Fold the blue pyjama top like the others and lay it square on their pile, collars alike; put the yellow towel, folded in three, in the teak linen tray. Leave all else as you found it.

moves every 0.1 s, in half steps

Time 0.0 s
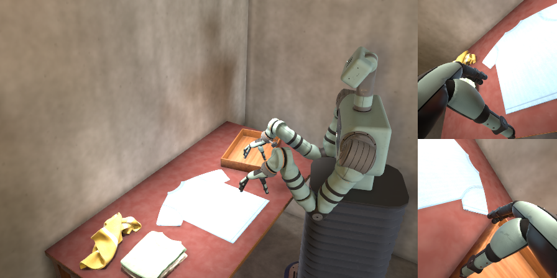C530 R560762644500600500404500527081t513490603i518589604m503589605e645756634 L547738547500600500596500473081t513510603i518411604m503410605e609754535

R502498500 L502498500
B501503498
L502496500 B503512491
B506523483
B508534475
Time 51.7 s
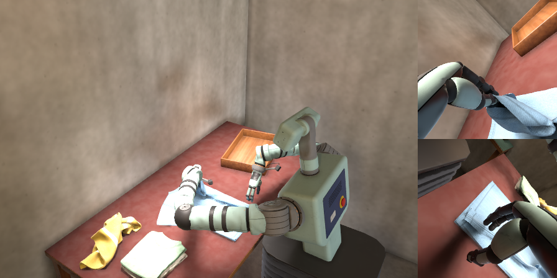C530 R554779589500600500441500419050t513508605i518571605m503571605e623752650 L488770613502591542496542409000t513463605i519458606m504462605e482731502

L484526468518500500500
L486528472518500500500
L487528475518500500500
L489526477516500498500
L491522481514500498500
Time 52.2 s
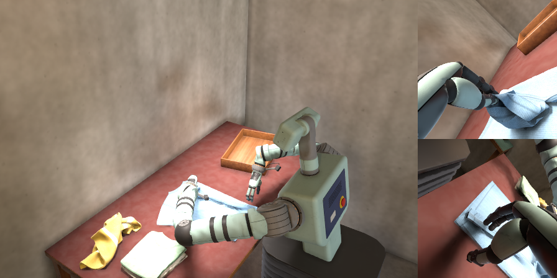C530 R554779589500600500441500419050t513508605i518571605m503571605e623752650 L484777606503583556496556417000t513463604i519458606m504462605e482740491

L494522485510500501500t504470483
L496520486510500499500
L496520488510500499500
L499516490508500501500e498494502
L501514490506500499500e502506500
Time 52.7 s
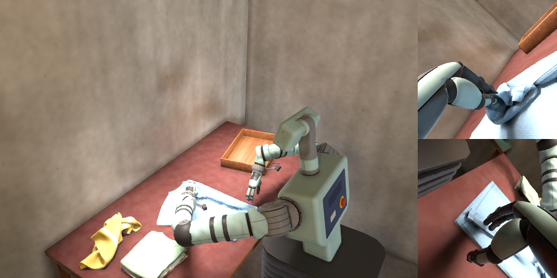C530 R554779589500600500441500419050t513508605i518571605m503571605e623752650 L482784604503578563496563422000t513463604i519458606m504462604e482739490

L501512492506500499500e502504502
hold
L504500498
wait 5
L504496499
hold
hold
hold
hold
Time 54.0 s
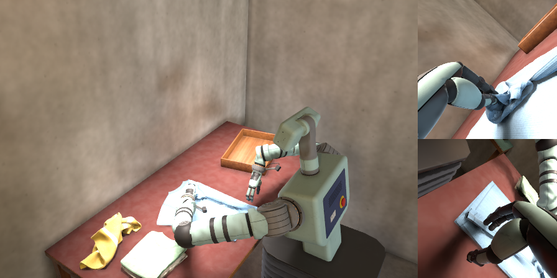C530 R554779589500600500441500419050t513508605i518571605m503571605e623752650 L482785603503576564497564424000t513463604i519458606m504462604e482740489

L500498498
L496500497500502500500
L493502495498502500500
L489502493498502500500
L487502492498504500500
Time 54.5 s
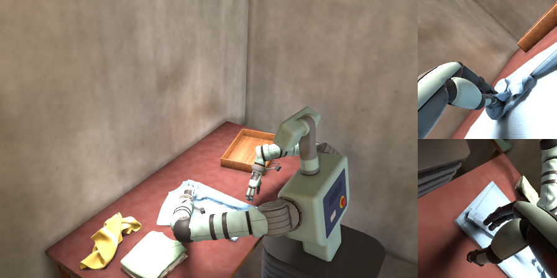C530 R554779589500600500441500419050t513508605i518571605m503571605e623752650 L480786602504577564496564423000t513463604i519458606m504462604e481735491

L487502492498504500500
L487504494498502500500
L489504493498502500500
L491502493498502500500
L493500495498502500500
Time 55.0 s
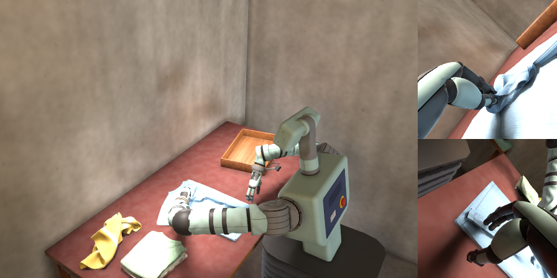C530 R554779589500600500441500419050t513508605i518571605m503571605e623752650 L476788601506578562493563422000t513463604i519458606m504462604e481730494

L498498496498502500500
hold
hold
hold
Lt503474486i497518491m500506496
Lt501491495i498505497m500495499
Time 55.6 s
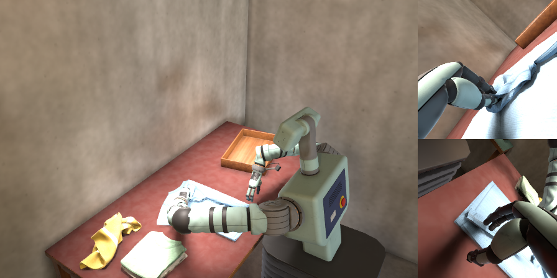C530 R554779589500600500441500419050t513508605i518571605m503571605e623752650 L476788600506579561493562422000t512463604i518458606m503462604e481729495

Lt500511500i499488500m500481502
Lt501519501i500483500m501478502
Lt501523501i500481500m501480502
Lt500515500i500488499m501490499
Lt500506500i500496500m500497500
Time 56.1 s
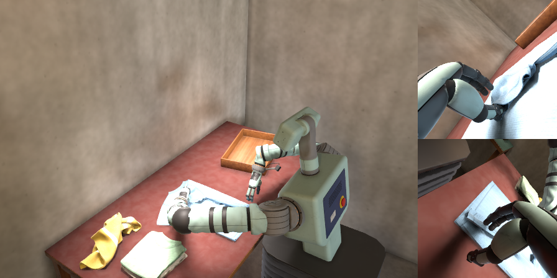C530 R554779589500600500441500419050t513508605i518571605m503571605e623752650 L476788600507579562493562422030t513482604i518439605m504438605e481729495

hold
Lm500501500
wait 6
Lt500502500
hold
hold
R502498498t500504500i500495500m500495500 L501494494498500502500t499507500i500495500m500495500
R501500496 L501490490t499508500
R499500494m500495500 L498486486498500500500t499509500
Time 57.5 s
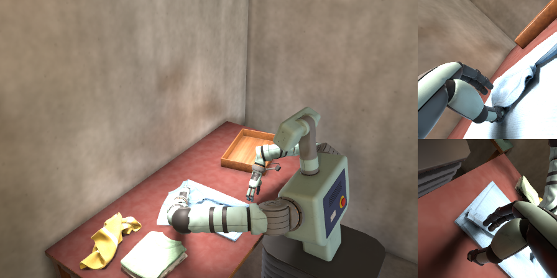C530 R554779589500600500441500419045t513510605i518567605m503567605e623752649 L476787600506579561492561421037t512485605i518436606m504436605e480728494

R499500494t500503500i500495500m500495500 L498486484496500499500t500506499
R501500494t500504500i500495500m500495500 L497484480494500501500t501501500
R501500494i500495500m500495500 L493480477494500501500t501498500
R499502492t500504500i500494500m500495500 L493478475492500501500
R499502492t500505500i500494500m500495500 L490476473490498501500t500497500
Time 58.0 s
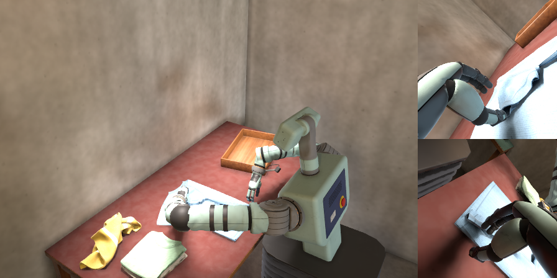C530 R553780588500600500441500419033t513515605i518561605m503560605e622753649 L474783594505582556492557418042t513489604i518434606m504434605e480721490

R501502492t500506500i500494500m500495500 L488476473484494500500
R501502492t500506500i500494500m500495500 L488476471476492499500t500499500
R501502494t500506500i500494500m500495500 L486476468474490501500
R501502494t500506500i500494500m500494500 L483474466474490501500
R499502494t500506500i500494500m500494500 L481474466476490501500
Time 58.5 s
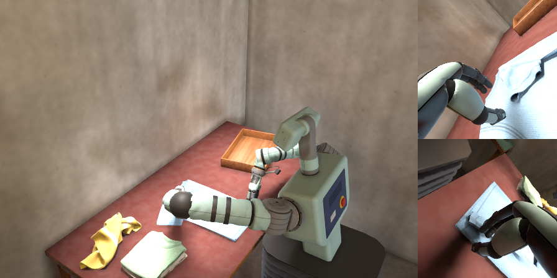C530 R553782586500600500441500419019t513522605i518552606m503554606e621755648 L470778586502591541498541409040t513487604i518434606m504434605e481704489

R499500494t500506500i500494500m500494500 L481476466478492501500
R501500494t500507500i500494500m500494500 L482478468478492501500
R501500494t500507500i500494500m500494500 L482478470480492501500
R501500494t500507499i500495499m500494499 L483482474482494500500
R501500496t500507499 L487484477486494500500e519466526
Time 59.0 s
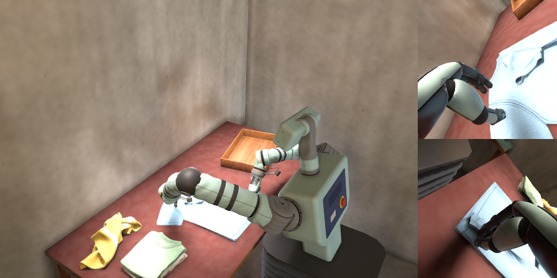C530 R553783585500600500441500419000t513532605i518544606m503544606e620755648 L464773576500598521506521403040t513487604i518434606m504434605e488686495

Rt500506498i500495498 L492488487492496501500e509484511
R500498498t501514494i499490496m500496498 Le503496510
Rt503523488i498483492m501493496
Rt504528485i497480490m501491495
hold
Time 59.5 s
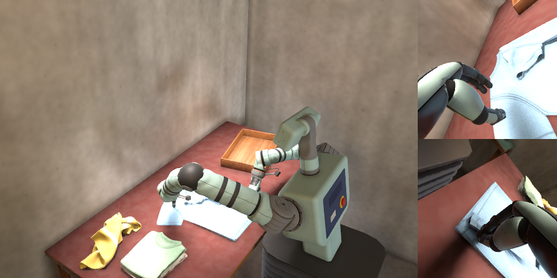C530 R552783584500600500441500419000t512538603i518541605m504540604e620756647 L462772574499598518508518402040t513487604i518434606m504434605e489683496

Ri497481490
R502498498498498502500i497482490
R504502498495500505500t504520489i497485492m500493496
R506506499491500507500
R506506499489500509500t505524486i497483490m500491495
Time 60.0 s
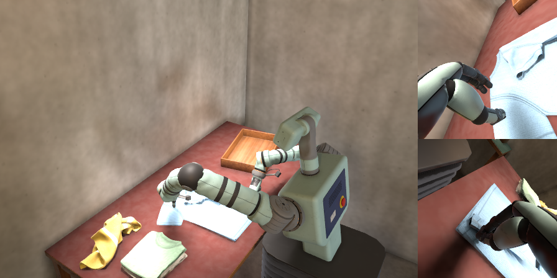C530 R553784584497600496442495419000t512540602i518539604m505540604e624758647 L462772574499598518508518402040t513487604i518434606m504434605e489683496

R506506497487500510500t504522488i497484492m499492496
R505508495487500510500t504521489i497485492
R506508497485500510500t505523487i497484491m501492496
R504508498485500512500t504511496i499493497m502497499
R504508498485500512500
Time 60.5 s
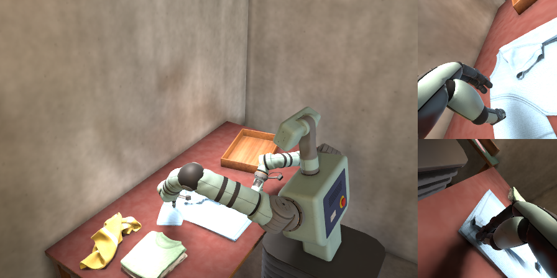C530 R554786584489598484443480420000t511541602i518538604m504540604e634764643 L462772574499598518508518402040t513487604i518434606m504434605e489683496

R503508496485500512500t505525486i497482490m499491495
R499506492487500510500
R494506487493500505500
R492504483496500502500t505524486i497483490m500490495e490522485 L502498498
R490502481
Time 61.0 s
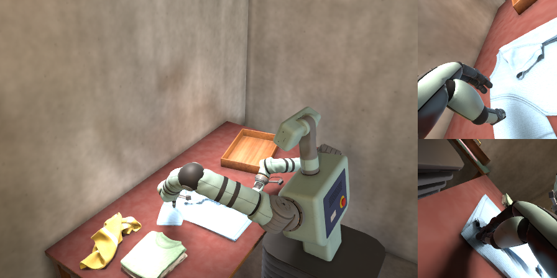C530 R552789581481594473445467423000t511541603i518537604m504540605e638770638 L463772574499598518508518402040t513487604i518434606m504434605e489684496

R488500481i497483490
R487498479502500500500
R487496479506500497500
R487496479505500495500
R487496479506500497500
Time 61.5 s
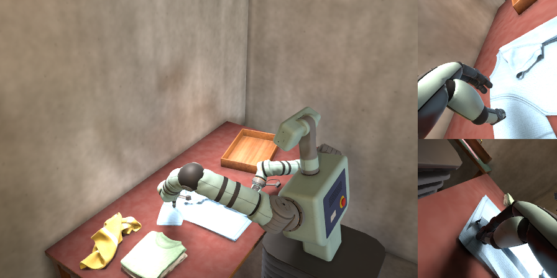C530 R549789576483595476444470422000t512541603i518537604m504540605e630772637 L463772574499598518508518402040t513487604i518434606m504434605e489684496

R489496479506500497500
R489496479504500498500
R488498481504500498500
R488498481504500498500
R490496481504500498500
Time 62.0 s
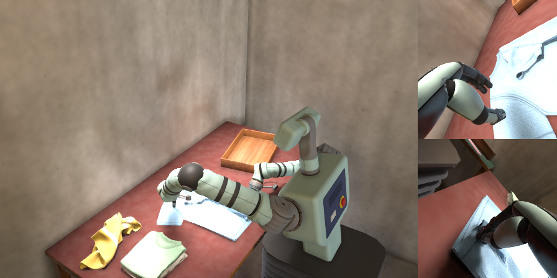C530 R545789571485597480444475421000t512541603i518537604m504540605e622773636 L463772574499598518508518402040t513487604i518434606m504434605e489684496

R490496481504500498500
R490496483506500497500
R492496485504500498500
R492492485504500498500
R492490487504500498500
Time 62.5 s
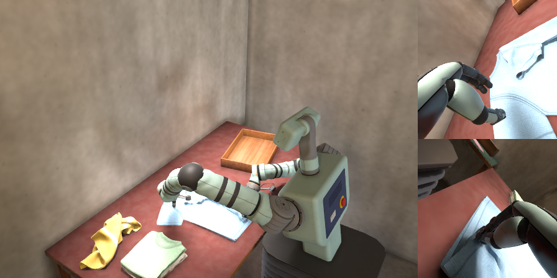C530 R542789566488598484443480420000t512541603i518537604m504540605e614773635 L462772574499598518508518402040t513487604i518434606m504434605e489684496

R493486489502500498500
R495484491502500498500
R495484491
R497486492502500500500
Rt502502499i499499499m499499499
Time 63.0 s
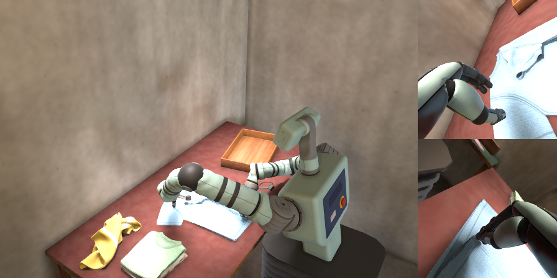C530 R540785564490598486443482420000t512541603i518537604m504540605e607770635 L462772574499598518508518402040t513487604i518434606m504434605e489684496

R502496498i499500500
hold
Rt505522488i498485492m501492495
Rt504518491i498487493m501493496
Rt504516492i499489494m501494496
Rt504517491i498489494
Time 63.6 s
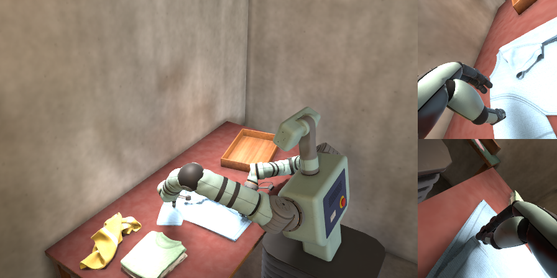C530 R540785564490598486443483420000t511542602i518538604m503541604e607770635 L462772574499598518508518402040t513487604i518434606m504434605e489684496

Rt505521488i498486492m501492495
Rt506523486i498484491m501491495
R502494500t505521488i498486492m501492496e498504496 L504496498i500501500
R501484504502500500500t503506496i499498498m500502499 L507494495500502500500t500494499i500505499m500502499
R499474508502500498500t501484502i501515502m499514501 L511492493498504500500t500499500i500502500m500501500e499500496
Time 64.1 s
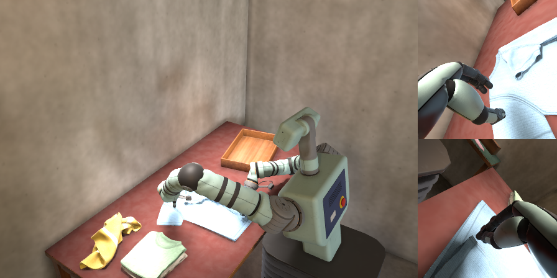C530 R540783564490599487443483420000t511542602i518539604m504543604e607770635 L463771574499598518507518402036t513485604i518437605m504435605e489683496

R495470511502500498500t501476503i501525503m499519502 L513490490498504500500t500496500i500503500m500502500e501496492
R494472513502500498500i501520502m499515502 L515492488500504500500t501488499i499508499m500505500
R494476519504500498500t502479503i500517501m499512501 L515490488500504500500t500500501i500501500m500500501
R489478526t501491500i499506499m500506499 L517490488498506500500t500502500i500499500m500501500
R482482535502500498500 L519490488498506500500m500499500e501496492
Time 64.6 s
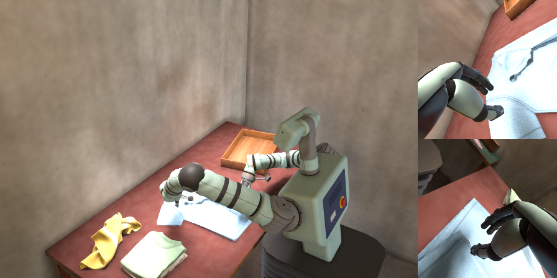C530 R537777570492599489442486419032t513517605i518562605m503562605e603763640 L467770571500599517502517401032t513482604i518439605m504437605e490681492

R477484543504498498500 L518488486500506500500
R470486552t500499500 L518488484500506500500t500501500i500499500
R462486563504500499500 L520488483498506500500
R457486572504500499500e489480507 L520488483498506500500
R453488573504498498500e482484502 L520486485498508500500
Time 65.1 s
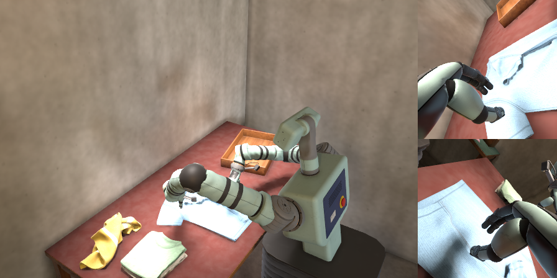C530 R526774587494599491443490418034t513516605i518562605m504563605e602756643 L472767567500599516497516401034t513484604i518438605m504437605e491678488

R449490573 L522486483498508500500e505492489
R450492567504498499500 L522486483498508500500e502496482
R453494557504498499500 L522486481498506498500e502498484
R457494544504498499500 L522486481498506498500e504494485
R460496531504496499500 L522486481498508500500e504496483
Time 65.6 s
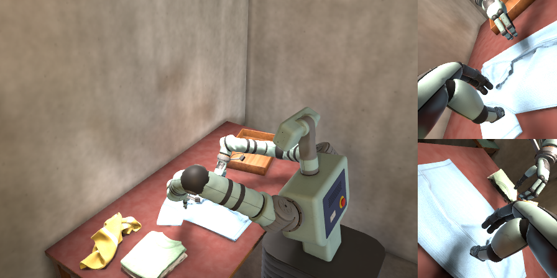C530 R513773603496600493446492416034t513516605i518562605m504563605e594751642 L478764562501599514490514402034t513484604i518438605m504437605e492676482

R460498521504494499500 L522486483498508500500e502498484
R459500513504492499500 L524488483498508500500e502498484
R457498510502492500500 L522486481498508500500e504496483
R456500504502492502500 L522486481498506500500e504498483
R457502497502492502500 L520486483498506500500e502500484
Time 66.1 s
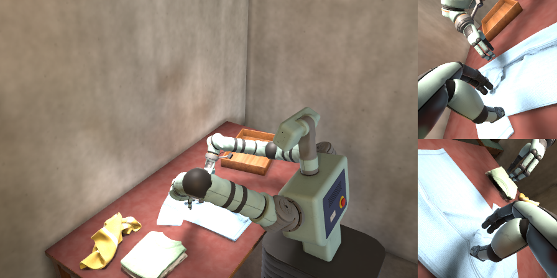C530 R500774606498600495453494412034t513516605i518562605m504563605e582747637 L483761557501599513483513402034t513484604i518438605m504437605e494675476

R459504491502494500500 L520488485500506500500e502500486
R458504487504494499500 L520488485500506498500e502502488
R459504483502494502500 L518488486498506498500e502502486
R461504481502494502500 L518488486498506500500e500502488
R465504478502494502500 L519488488498506500500e500502488
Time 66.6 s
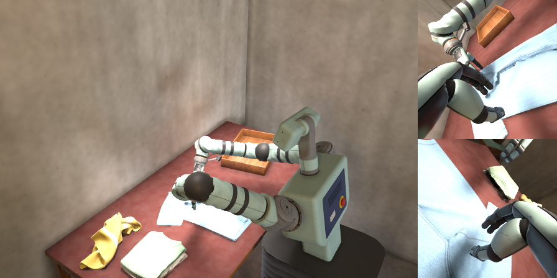C530 R488775602499600495458495409034t513516605i518562605m504563605e569743627 L488759553502599512478512403034t513484604i518438605m504437605e495674470

R469504476502494502500 L517490488498506500500e501502490
R470504474502494502500 L515492488e501504490
R473504475502496500500 L513490490500504500500e501502492
R479504477502496500500 L513490492500504500500e499504496
R485502480 L511492494498504500500e499502494
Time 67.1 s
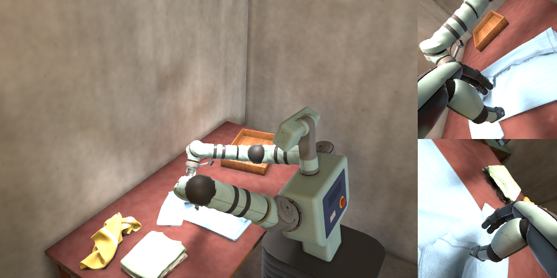C530 R481778596500600496463497407034t513516605i518562605m504563605e560738615 L491757551503599511474511404034t513484604i518438605m504437605e497674466

R494498489 L508494497
L504496499500500500500
R504496501
hold
hold
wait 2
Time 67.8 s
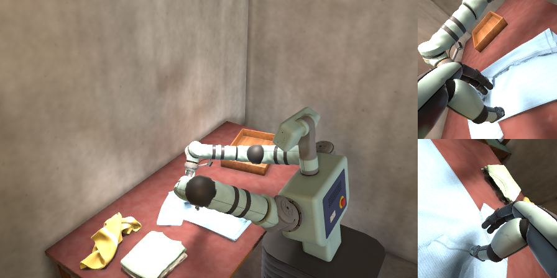C530 R479778595499600497463497407034t513516605i518562605m504563605e558737613 L491757550503599511473511404034t513484604i518438605m504437605e497674466

R506496501
hold
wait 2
L504496501
L509496511504502501500
L516498532510504503500
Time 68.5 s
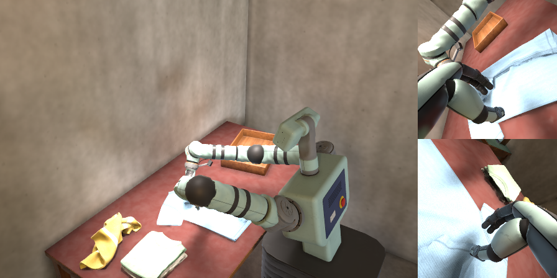C530 R480778595499600497463497407034t513516605i518562605m504563605e559738614 L492757551503599511473511404034t513484604i518438605m504437605e496675466

L525500555517504506500e480516535
L536502574523504507500e476520547
L548506587525504509500e467538555
L558514591525500509500e459560558
L568520586521496507500e457576558
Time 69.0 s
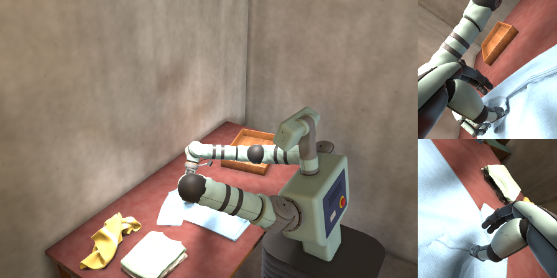C530 R480778595499600497463497407034t513516605i518562605m504563605e559737614 L502759573497595530469528409034t513484604i518438605m504437605e489682479

L574530571513494508500e457594556
L579538550501494506500e463612555
L584540525490496503500e469622544
L589540499480504503500e478628535
L586532477474514499500e489626524
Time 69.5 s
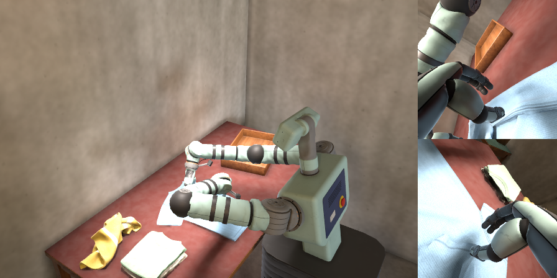C530 R480778595499600497463497407034t513516605i518562605m504563605e559738614 L523770584491596526470522407034t513484604i518438605m504437605e480710493

L582522463471522496500e500622516
L573510454473528493500e507608507
L558502452479532493500e512594498
L543496458485530494500e514576496
L530494468491524495500e512554496
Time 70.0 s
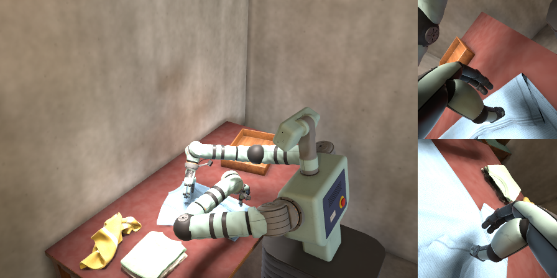C530 R480778595499600497463497407034t513516605i518562605m504563605e559738614 L540773572500600505447504415034t513484604i518438605m504437605e482738494

L520496481496514497500e508532497
L509496493498506498500e504514499
Le502504500
hold
hold
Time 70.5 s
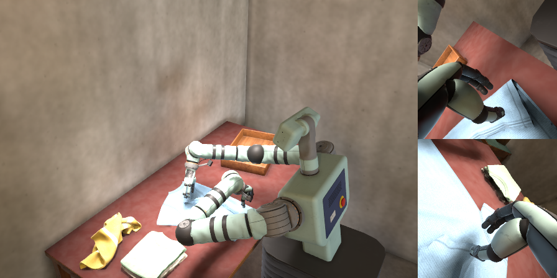C530 R480778595499600497463497407034t513516605i518562605m504563605e559737614 L542773570502600503441504419034t513484604i518438605m504437605e483742494

hold
hold
L502498500
hold
L502498500
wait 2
B500503500
B500512500
B500526501
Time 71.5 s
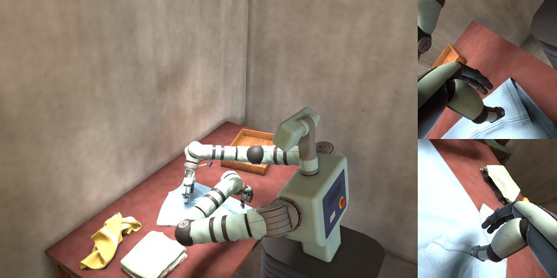C530 R478778593499600496463496407034t513516605i518562605m504563605e557738612 L541773568502600502442503419034t513484604i518438605m504437605e482742492

B499540501
B499550501
B499554502
B499554502
B499549501
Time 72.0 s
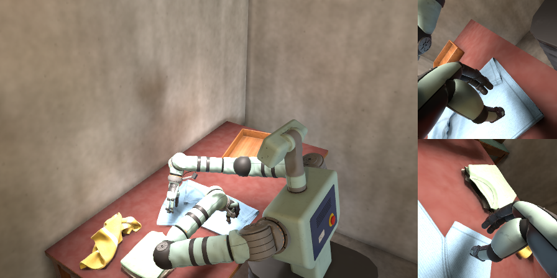C530 R462778570499600497463497407034t513516605i518562605m504563605e542738590 L525773545502600503442504419034t513484604i518438605m504437605e467742469

B500539501
B500526501
B500511501
hold
hold
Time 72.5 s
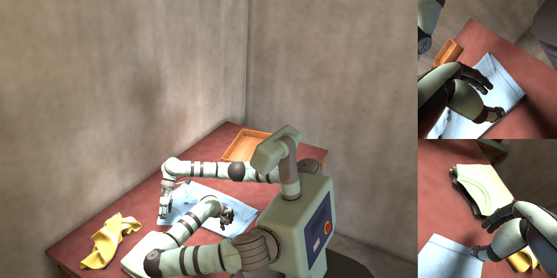C530 R456778561499600497464497407034t513516605i518562605m504563605e535738581 L519773536502600503442503418034t513484604i518438605m504437605e460742460

hold
hold
R501496494
hold
hold
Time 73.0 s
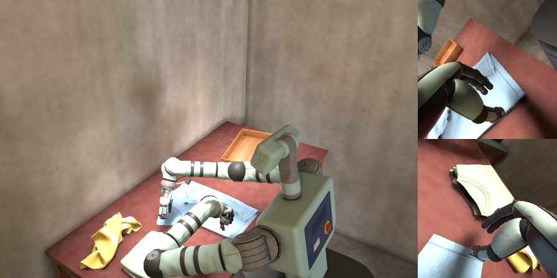C530 R456778560499600497464497407034t513516605i518562605m504563605e535738580 L518773536502600503442504418034t513484604i518438605m504437605e460742459

hold
hold
R504502501500498500500 L504506501t500497500i500503500m500503500
R507510505 L508518503i500502500m500501500
R507514507502496500500 L511524507t501487498i500508499m500504499
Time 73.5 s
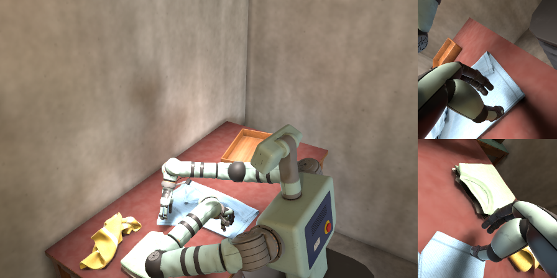C530 R456780562499600497465497406034t513516605i518562605m504563605e534738580 L519776537502600503442504418030t513482604i518440605m504439605e461744460

R507516509502494500500 L511526509502500500500t500499500i500501500m500501500
R507516509502494500500 L511528507t501490498i500507499m500504499
R505516507502494500500 L511528505502502500500t499504501i500499501m500501501
R505516507502494500500 L509528505
R507518505502494500500 L506526503502500498500t499505501
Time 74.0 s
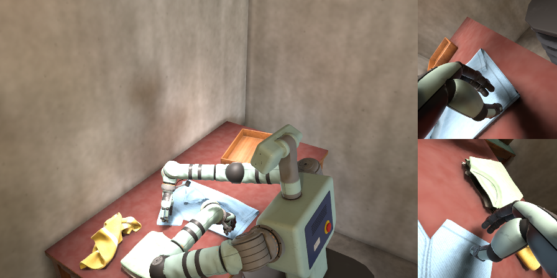C530 R456786564500600498471498404034t513516605i518562605m504563605e532736575 L522784539503600504441505419024t513479604i518443606m504441605e463751461

R506516501 L506524501
R508512497502496500500 L504520501
R510510499 L502516502
R510510499e504506498 L502512500
R510506497502500500500e502510502 L504510499
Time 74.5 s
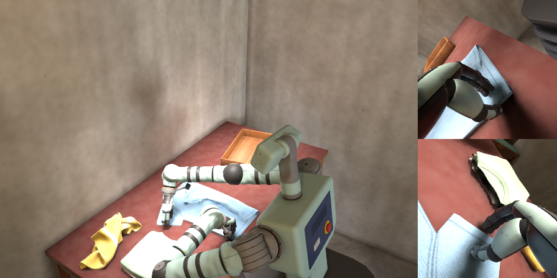C530 R457790564500600499473499404034t513516605i518562605m504563605e529734569 L522790539504600505442506419026t513480604i518442606m504441606e465755459

R508504499e501502496 L502508500
R508500499500500502500e499498494 L502502500
hold
hold
hold
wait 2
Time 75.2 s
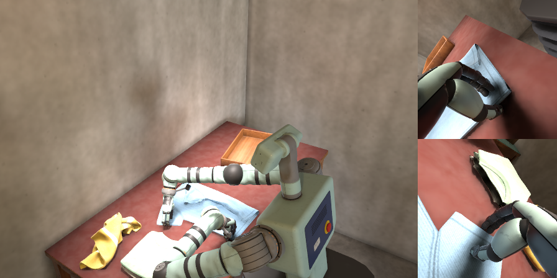C530 R456791565500600500473499404034t513516605i518562605m504563605e529734569 L522791539504600505442506419026t513480604i518442606m504441606e466756459

hold
R510496497
hold
hold
R508494497
hold
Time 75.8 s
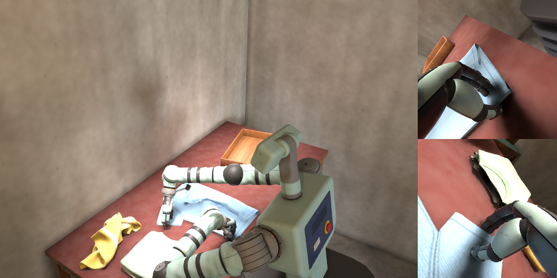C530 R457791564500600499473499404034t513516605i518562605m504563605e529734569 L522791539504600505442506419026t513480604i518442606m504441606e466756459

L502498500
R510500497 L502502500
R510502499500500500500 L502504500
R510502499 L502504500
hold
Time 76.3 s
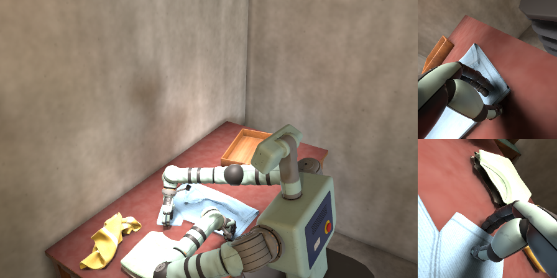C530 R457791564500600500473500404034t512517605i518562605m504563605e530735570 L522791539504600505442506419026t513480604i518442606m504441606e466757459

Li500499499
hold
Rt502500500 Lm500500499
hold
R508500501t501505500i500495500m500496500 L504502501t500496500i500503500m500505499
R509500505 L506502503m500504500
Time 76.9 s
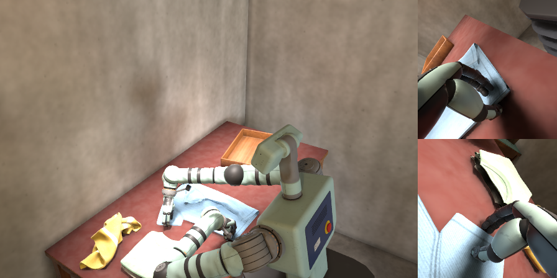C530 R457791564500600500473500404033t512516604i518562605m504562605e530736571 L522791539503600505442506419026t512480604i518442605m504442605e466757459

R509500509m500496500e495490491 L507502507i500503500
R509500509t501504500i500495500m500496500e495490491 L507502507t501494500i500503501m500504501
R509500507t501504500m500496500e498496498 L507502507i500503500
R509500505t501503500m500496500 Lt501491499i500504500m500503500
Rt501504499i500497499m500499500 Lt501494499i500501500m500501500
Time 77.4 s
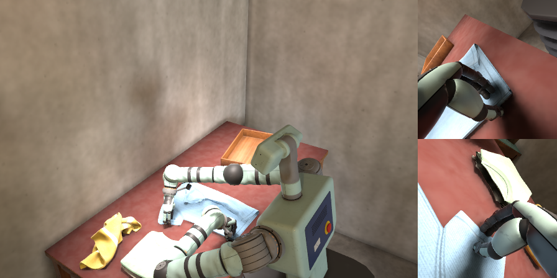C530 R457791566500600500473500404020t512524604i518555605m504556605e529734570 L523791540503600504442505419023t512483605i518447605m504448606e466757461

Rt502515496i500489497m500495499 Lt501487497i500505499m500503499
Rt503524491i499483494m500492497 Lt502478494i499510497m500505498
R508500499 Lt503471490i499514494m500508496
Rt502513495i500492497 Lt502479492i499511495m500506497
Rt501506498i500495499m500499500 Lt501489496i500507497m500504499
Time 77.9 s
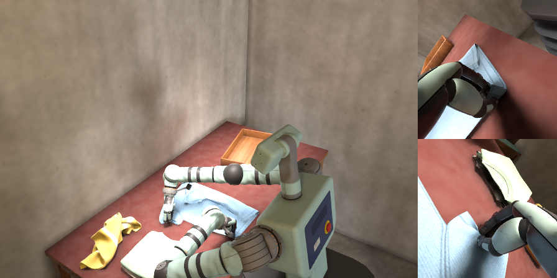C530 R458792567500600499473499404001t513535601i517547603m504549603e529734570 L523792540504600505442506419000t513466601i517453603m504454603e466757461

Rt501504499i500496499m500500501 Lt501491497i500507498m500501500
Rt500502500i500497500 Lt501493497i500506498
Rt500500501i500499500m500500501 Lt500495499i500505499m500501500
Rt500498501 Lt500498500i500503500m500500501
Rt500502500i500497499m500499500 Lt500496499i500504499m500501500
R508498503t501511496i499491497m500496499 L504498501t501486494i500511495m500505498
R511498505t503521490i499485493m500492497 L505500505t503477488i499517492m500508496
Rt503522488i499483492m500492496 L507500505
